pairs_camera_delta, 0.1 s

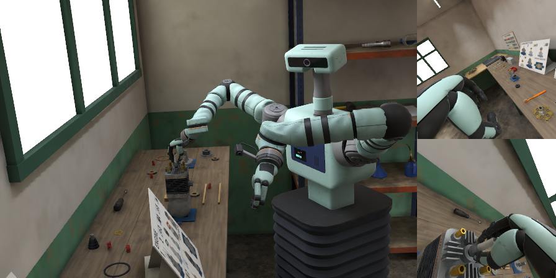R -133 87 1989, -2 91 41, -80 -27 54, 14, tips 12 26 104, 20 53 105, 5 53 105. L 103 161 1110, -25 97 -1, 2 1 100, 13, tips 14 -21 91, 14 -57 91, 6 -36 62. Base. Camera 886, -7 -96 -28

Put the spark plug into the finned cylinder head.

R: position x=+0 y=+6 z=+3 rotation rx=+0.0 ry=+0.0 rz=-0.1 grip=-1 thumb thumb_x=+1 thumb_y=+0 thumb_z=+0 index index_x=+0 index_y=+0 index_z=+0 middle middle_x=+0 middle_y=+0 middle_z=+0 | L: position x=-1 y=+0 z=+0 rotation rx=-0.1 ry=+0.0 rz=-0.1 grip=+1 thumb thumb_x=+0 thumb_y=+0 thumb_z=+0 index index_x=+0 index_y=+0 index_z=+0 middle middle_x=+0 middle_y=+0 middle_z=+0 | base forward=+0 left=+0 turn_left=+0.0
